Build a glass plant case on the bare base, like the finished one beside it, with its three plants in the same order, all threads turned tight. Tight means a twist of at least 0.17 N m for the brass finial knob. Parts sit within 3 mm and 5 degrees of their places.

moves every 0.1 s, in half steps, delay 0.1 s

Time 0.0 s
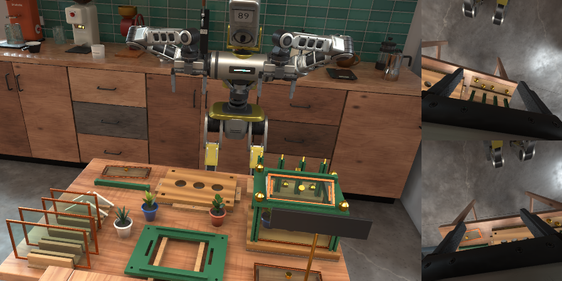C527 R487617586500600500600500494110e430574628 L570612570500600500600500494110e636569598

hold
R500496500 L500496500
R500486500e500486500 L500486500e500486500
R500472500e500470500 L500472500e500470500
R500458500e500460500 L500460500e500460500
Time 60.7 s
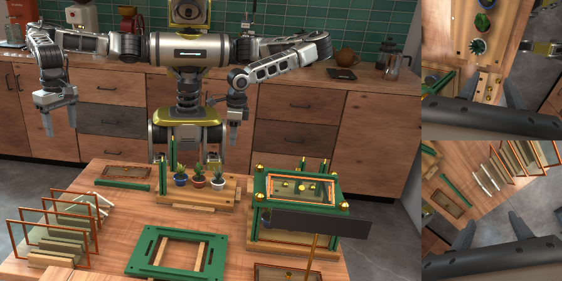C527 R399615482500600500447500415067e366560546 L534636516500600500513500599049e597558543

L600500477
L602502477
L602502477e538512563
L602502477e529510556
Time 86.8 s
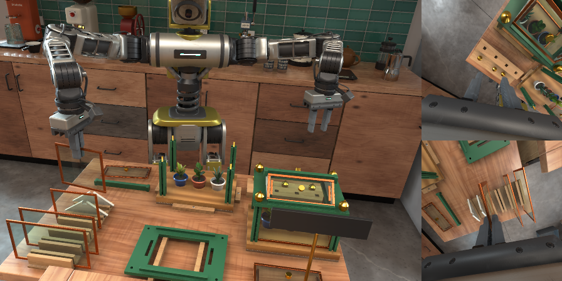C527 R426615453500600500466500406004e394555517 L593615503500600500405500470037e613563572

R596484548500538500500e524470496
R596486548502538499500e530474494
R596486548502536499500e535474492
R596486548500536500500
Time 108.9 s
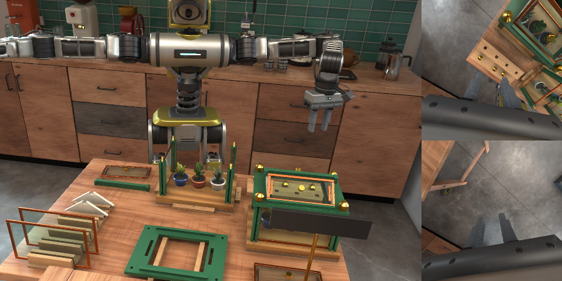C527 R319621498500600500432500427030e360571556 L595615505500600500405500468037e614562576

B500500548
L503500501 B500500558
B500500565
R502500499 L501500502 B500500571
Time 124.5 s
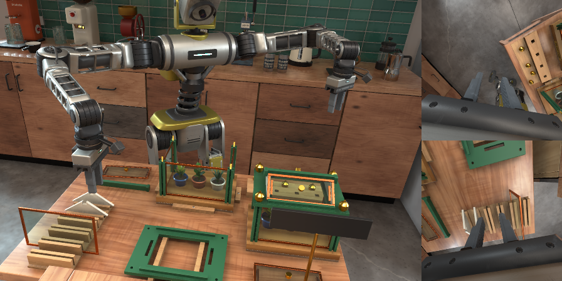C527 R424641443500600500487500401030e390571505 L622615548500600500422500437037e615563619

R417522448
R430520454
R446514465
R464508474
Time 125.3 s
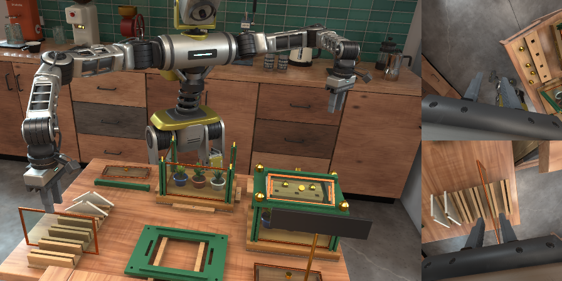C527 R408645433500600500487500401030e394573502 L622615547500600500422500437037e615563619

R500514500
R500528500
R500540500502502499500
R502546499e513508489
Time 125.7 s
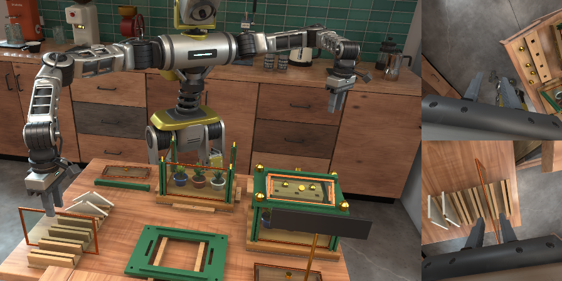C527 R409650433500600500486500401030e396575501 L622615547500600500422500437037e615563619

R500538500e511504490
R500524500
R500512500
R500504500
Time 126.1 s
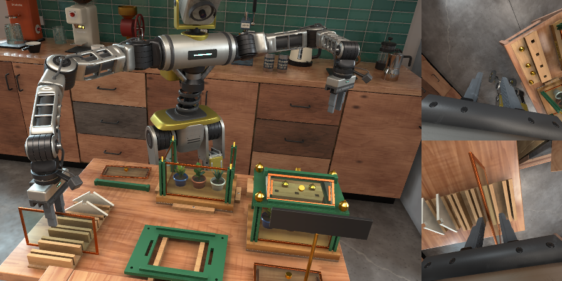C527 R409657433500600500486500401030e397576499 L622615547500600500422500437037e615563619

hold
hold
R500500500501500502470
hold
hold
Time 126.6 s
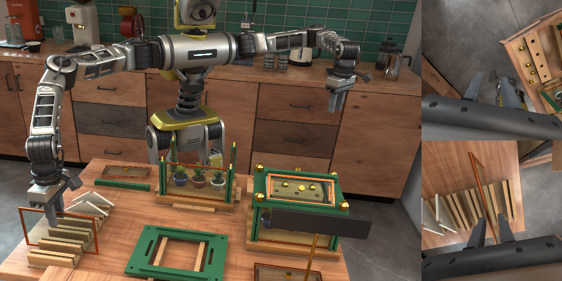C527 R409657432500600500486500401004e398576499 L622615547500600500422500437037e615563619

R501500504500500500500
R501490504
R501470504
R501444504
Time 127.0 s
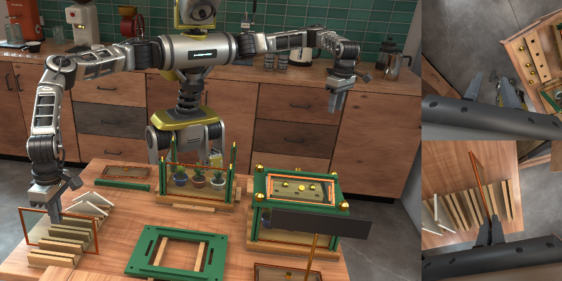C527 R409654432499600499487499401004e396575500 L622615547500600500422500437037e615563619

R502420506
R511408513
R524408521
R540420537
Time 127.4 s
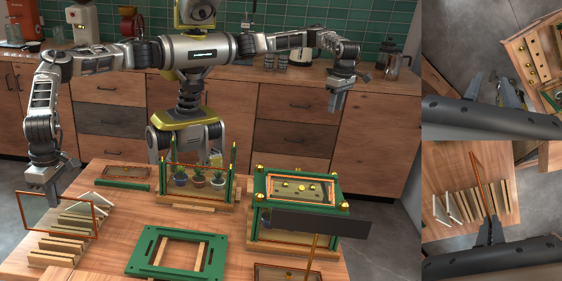C527 R410639434499600500486500401004e392571504 L622615547500600500422500437037e615563619

R554436554
R565452567
R573464573
R576472576
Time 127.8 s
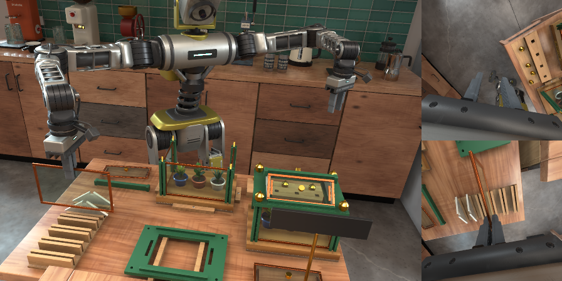C527 R424625448499600500486499401004e386570510 L622615547500600500422500437037e615563619

R576474576
R578472575
R578472575
R578472577e511482490
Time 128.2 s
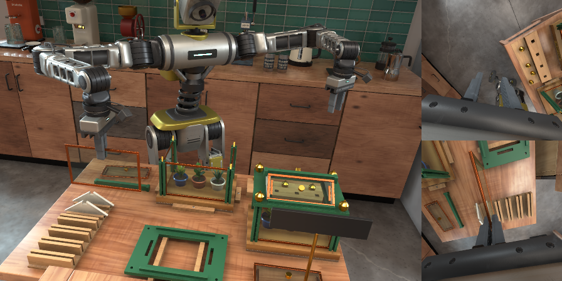C527 R439620463499600499486499401004e386570511 L622615547500600500422500437037e615563619

R578472577e516478484
R578472577e519474481
R578474577
R578472575
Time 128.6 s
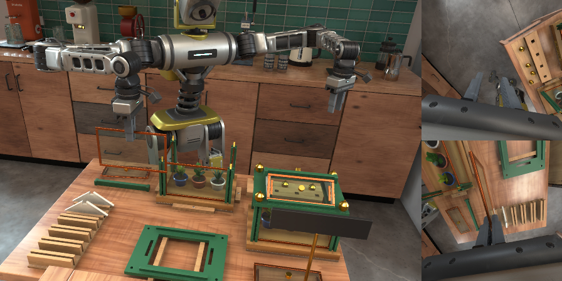C527 R455614479499600499486499401004e390564507 L622616547500600500422500437037e615563619

R578472575
R578472577501500497500
R578472577
R578472577e573448467
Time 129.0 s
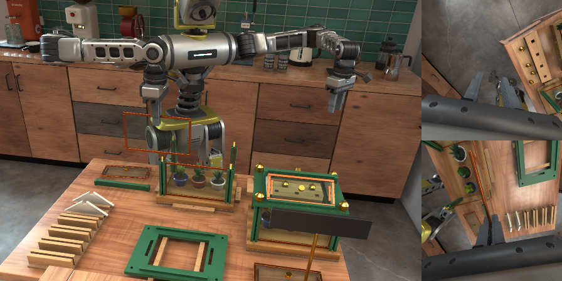C527 R472609495500600499486499401004e402556499 L622615547500600500422500437037e615563619

R578472577e583442472
R578470577e589444477
R578470577e595446483
R578478575e601450492
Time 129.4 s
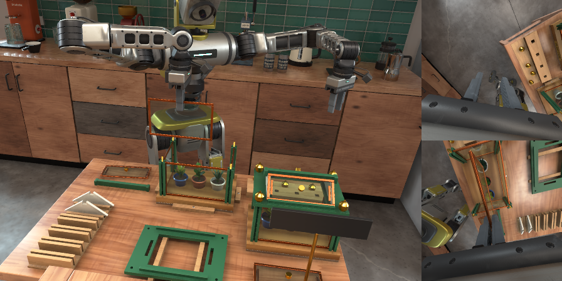C527 R488603511500600499486499401004e421544494 L622615547500600500422500437037e615563619

R575490572e601458498
R559516558e585476497
R540544537e563500492
R518556517e539516489
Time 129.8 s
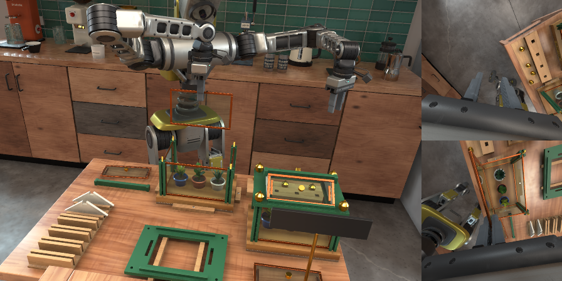C527 R502603525500600499486499401004e439539493 L622615548500600500422500437037e615563619

R508546506e518516492
R503526501
R500510500
hold
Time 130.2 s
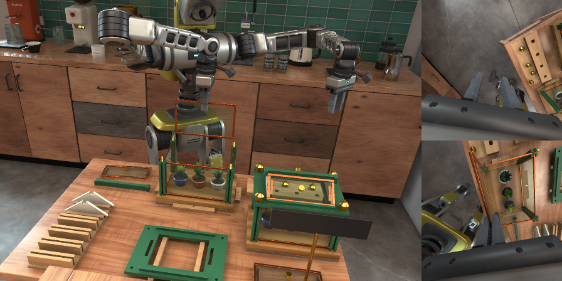C527 R503612526500600500486500401004e442541491 L622615547500600500422500437037e615563619

hold
hold
R500510500500498500500
R500522500
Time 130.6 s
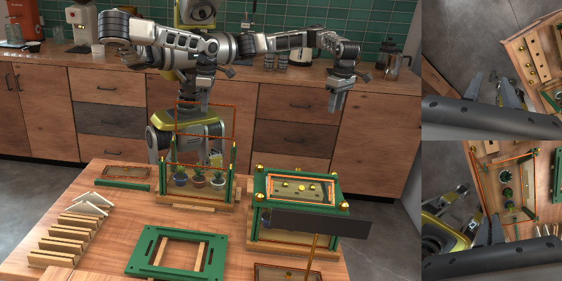C527 R503613526500600500486500401004e442542491 L622615547500600500422500437037e615563619

R500530500
R500528500
R501522502
R498516501
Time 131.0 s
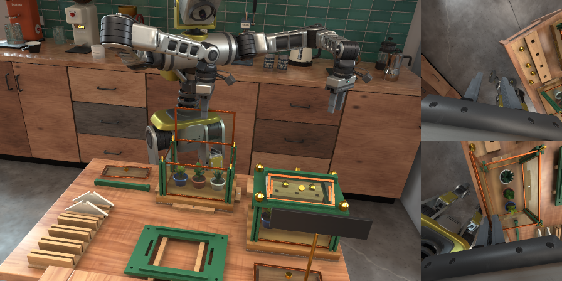C527 R503619526500600500487500401004e444545490 L622615547500600500422500437037e615563619

R498508501
hold
hold
R502512499
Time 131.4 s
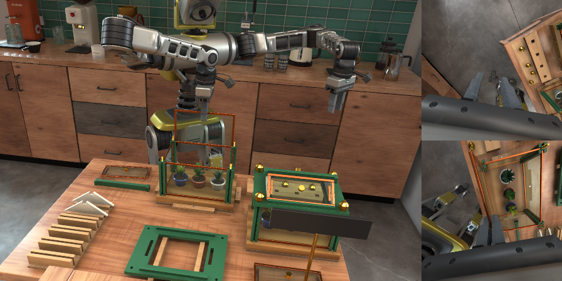C527 R503621526500600500487500401004e444545490 L622615547500600500422500437037e615563619

R502530499
R500548500499500498500
R501558502
R501562502e525524494
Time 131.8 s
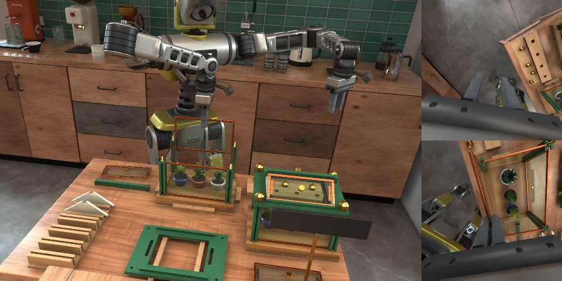C527 R503630526501600500487500401004e447550488 L622615547500600500422500437037e615563619

R500564500
R500564500
R500560500
R502548499
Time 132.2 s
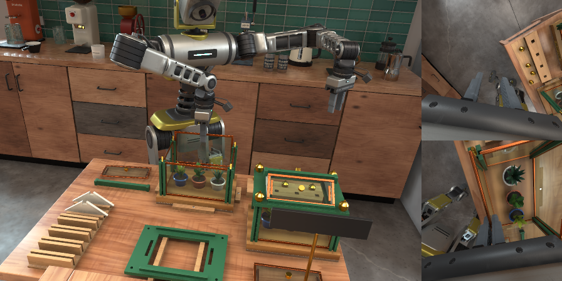C527 R503646526501600500487500401004e452557486 L622615547500600500422500437037e615563619

R502536499
R502526499
R502518499
hold
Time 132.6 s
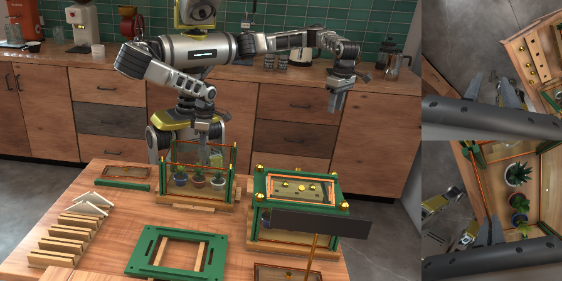C527 R503651526500600500487500401004e454562485 L622615547500600500422500437037e615563619

hold
R500500500
hold
R500502500499500498540
R500502500499500498540
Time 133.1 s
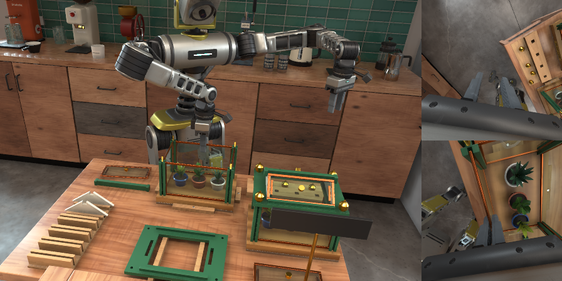C527 R503651526500600500487500401012e454562485 L622615547500600500422500437037e615563619

R500502500499500498540
R500500500499500498514
hold
hold
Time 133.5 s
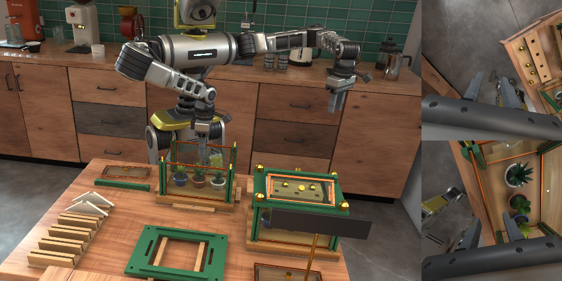C527 R503651526501600499487499401044e454562485 L622615547500600500422500437037e615563619

hold
hold
R500496500
R500482500
R500462500
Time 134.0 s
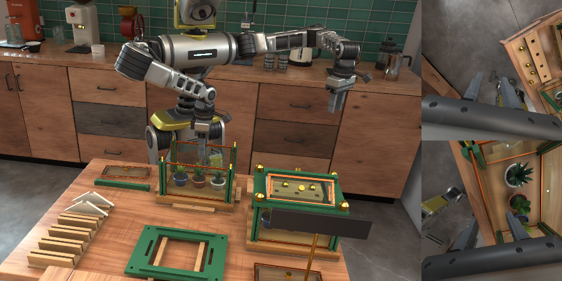C527 R503650526501600499487499401056e454561486 L622615547500600500422500437037e615563619

R498440494
R498430482e465452508
R494448451
R490476421
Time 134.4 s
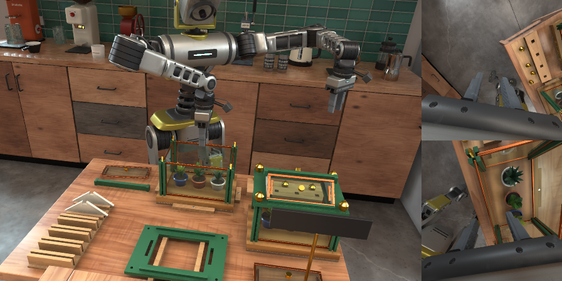C527 R503637521501600499487499401056e446553487 L622615548500600500422500437037e615563619

R486496401
R486504395501500502500
R485508393
R485508393
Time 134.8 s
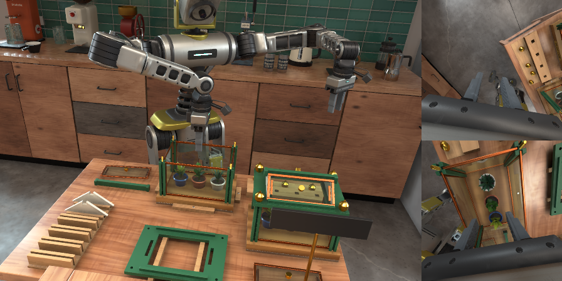C527 R500637499500600500487500401056e433556486 L622615548500600500422500437037e615563619

R485508393e475510502
R487506392
R487506392
R486508395500500500500
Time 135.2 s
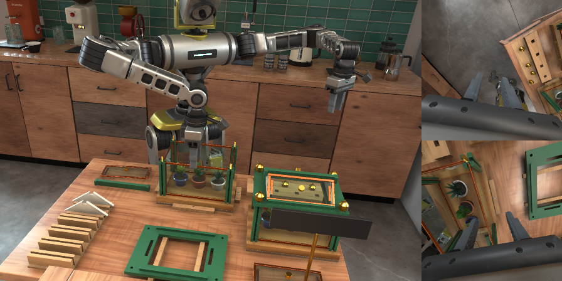C527 R496639476500600500487500401056e429559486 L622615548500600500422500437037e615563619

R487514397
R488524401
R490542413
R492560427498500501500
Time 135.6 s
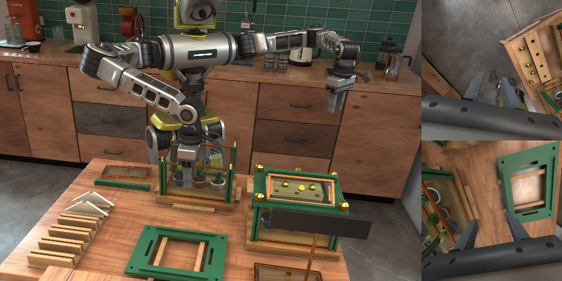C527 R494643457500600501487501401056e432566485 L622615547500600500422500437037e615563619

R496576449
R496586470
R499586485e527544497
R501576496e527538497
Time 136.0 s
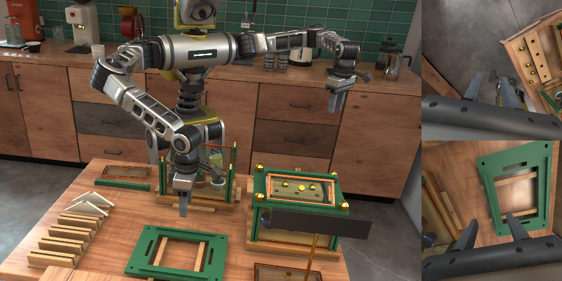C527 R492662447500600501487501401056e439576484 L622615547500600500422500437037e615563619

R500556500
R501536502
R500516500
R500506500
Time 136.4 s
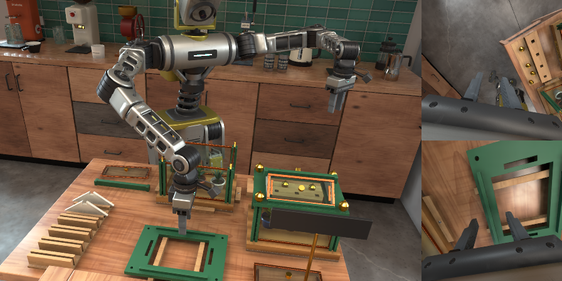C527 R492670447500600500487500401056e441581484 L622615547500600500422500437037e614563619

hold
hold
R502512499
R502524499
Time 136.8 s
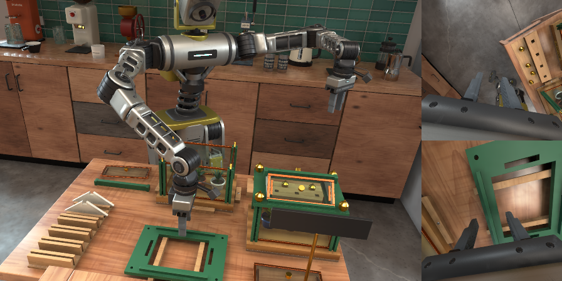C527 R492671447500600500487500401056e441581484 L622615547500600500422500437037e615563619

R503536501
R500540500
R500534500
R500522500
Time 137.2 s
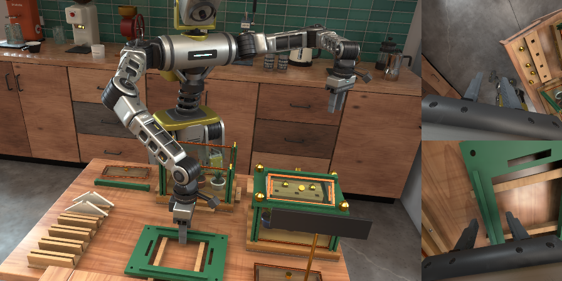C527 R493679447500600500487500401056e444586484 L622615547500600500422500437037e615563619

R500512500
hold
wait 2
R500500500500500500460
R500500500500500500460
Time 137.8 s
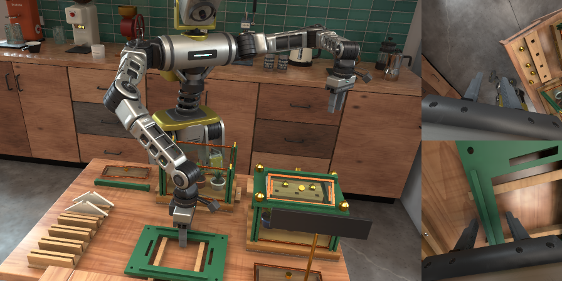C527 R493681447500600500487500401056e444587485 L622615547500600500422500437037e615563619

R500500500500500500460
R500500500500500500469
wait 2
R500490500
R500472500
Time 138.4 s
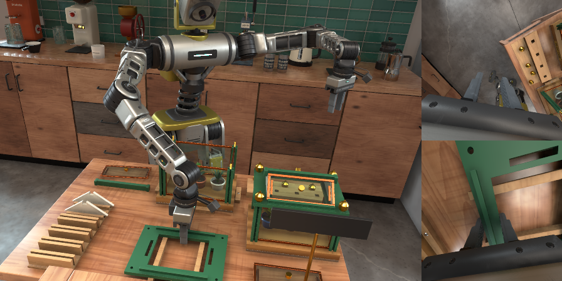C527 R493681447500600500487500401032e444587484 L622615547500600500422500437037e615563619

R499448498
R500424500
R500412500
R502410499
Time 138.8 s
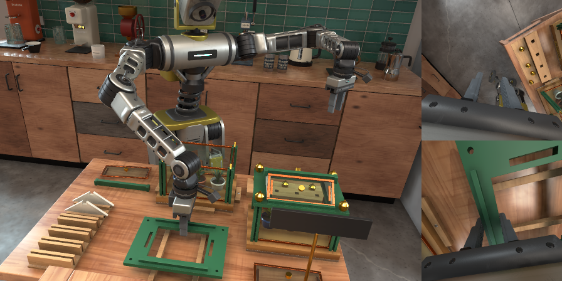C527 R493668447500600500487500401032e439578484 L622615547500600500422500437037e615563619

R502410506e480444503
R503410514
R504414530
R506420549
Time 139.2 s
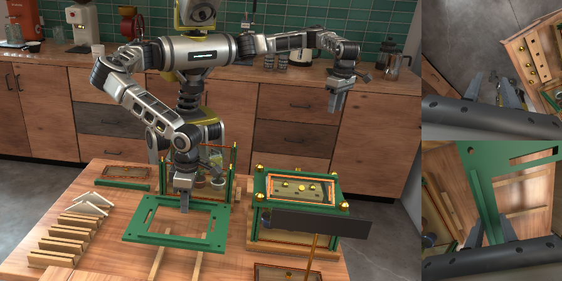C527 R493649449500600500487500401032e434567485 L622615547500600500422500437037e614564619

R508434569
R511452585
R513468597
R513478601
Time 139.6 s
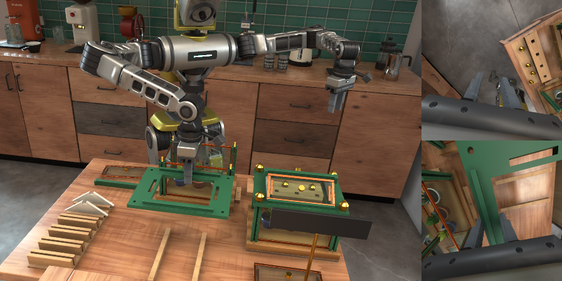C527 R495636465500600500487500401032e429559487 L622615547500600500422500437037e614564619

R514484605
R515486607e505474503
R515486607e515474501
R514484605e526476502
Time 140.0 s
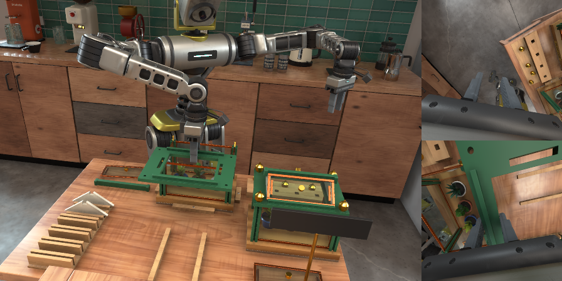C527 R498632488500600500486500401032e430554488 L622615547500600500422500437037e615563619

R514486605e532478502
R514484605e541476503
R514486605e550478504
R515490601e559480506
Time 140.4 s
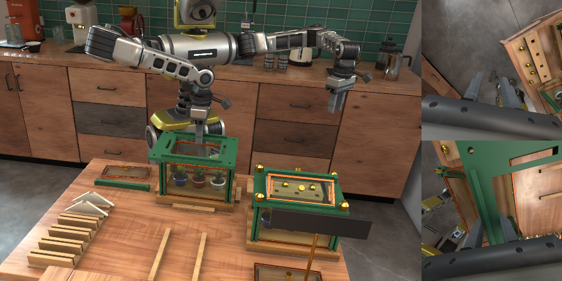C527 R501629511500600500487500401032e438549488 L622616547500600500422500437037e615563619

R510508581e558490504
R507536552e550508498
R503548527e539520496
R501540510
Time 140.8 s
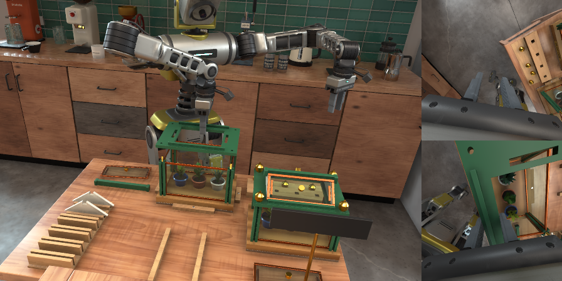C527 R503633526500600500487500401032e449550488 L622615548500600500422500437037e615563619

R501524502
R499510498
hold
hold
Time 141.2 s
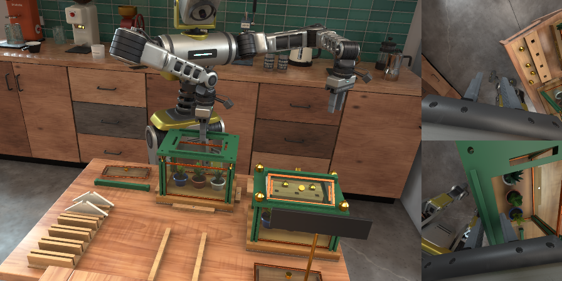C527 R503638526500600500487500401032e451552487 L622615547500600500422500437037e615563619

hold
R499506498
R501514497498498501500
R502516499
R500514500498500501500
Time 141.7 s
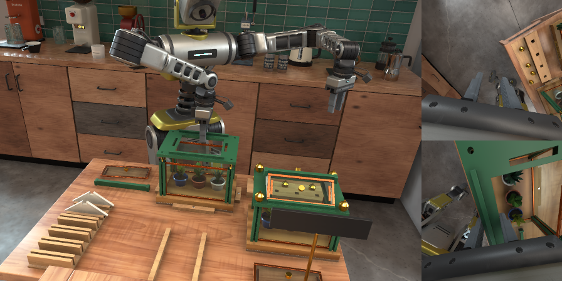C527 R503640526500600500488500401032e452553487 L622615547500600500422500437037e615563619

R500510500
R500510500
hold
hold
